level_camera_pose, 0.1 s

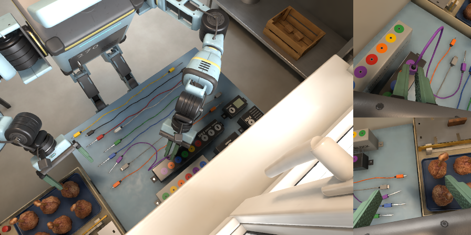R -306 797 140, 41 82 -40, -70 0 -72, 110. L -2 844 210, -28 77 -57, -89 1 45, 12. Base. Camera 991, 2 92 39, 100 -3 0
R424699285541582460430500428110 L500711303472577443411501545012 B500500500

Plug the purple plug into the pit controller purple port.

L497716295469571437410500544000
